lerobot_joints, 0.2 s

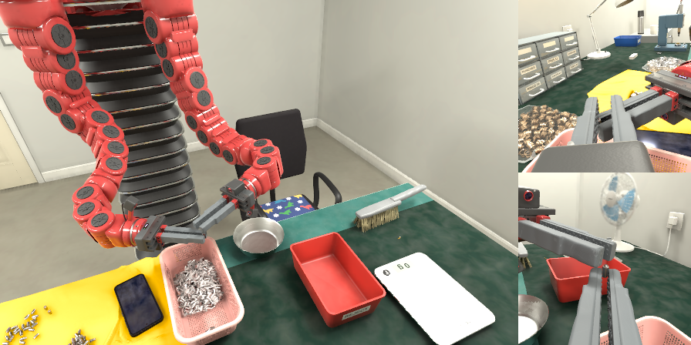R joints 41 -1 -26 18 37 -29 77, 614 94 183, 50 87 0, 87 -50 0, 6. L joints 27 6 3 20 90 -30 -82, 608 103 211, 47 -88 -8, -88 -47 0, 12. Torso joints 776. Camera 1141 55 668, -80 29 -53, 36 93 -4
{"right_j1.pos": 40.7, "right_j2.pos": -0.6, "right_j3.pos": -25.8, "right_j4.pos": 18.0, "right_j5.pos": 37.3, "right_j6.pos": -28.8, "right_j7.pos": 77.1, "right_grip.pos": 7, "left_j1.pos": 27.5, "left_j2.pos": 6.2, "left_j3.pos": 2.6, "left_j4.pos": 19.9, "left_j5.pos": 90.4, "left_j6.pos": -30.3, "left_j7.pos": -81.5, "left_grip.pos": 15, "t1.pos": 776.4}

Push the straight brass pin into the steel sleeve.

{"right_j1.pos": 40.7, "right_j2.pos": -0.6, "right_j3.pos": -25.8, "right_j4.pos": 18.0, "right_j5.pos": 37.4, "right_j6.pos": -28.8, "right_j7.pos": 77.1, "right_grip.pos": 0, "left_j1.pos": 27.4, "left_j2.pos": 6.2, "left_j3.pos": 2.6, "left_j4.pos": 19.6, "left_j5.pos": 90.2, "left_j6.pos": -30.3, "left_j7.pos": -83.0, "left_grip.pos": 15, "t1.pos": 776.4}
